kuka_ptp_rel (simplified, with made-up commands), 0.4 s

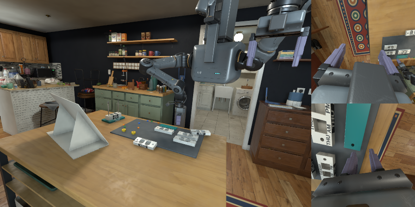R joints 82 25 -127 132 -63 -32 61, 218 -136 55, 0 0 -100, -75 -66 0, 34. L joints 141 32 -143 76 -83 44 117, 542 374 471, 0 0 -100, 0 -100 0, 94. Torso joints 777. Base. Camera 1086 425 432, -72 -66 -23, -68 73 5

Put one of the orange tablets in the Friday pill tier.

R: PTP_REL {A1 -2.17, A2 24.00, A3 3.75, A4 0.39, A5 1.07, A6 0.06, A7 -24.43}
L: PTP_REL {A1 0.02, A2 -0.09, A3 -0.06, A4 -0.16, A5 -0.06, A6 0.08, A7 -0.14}
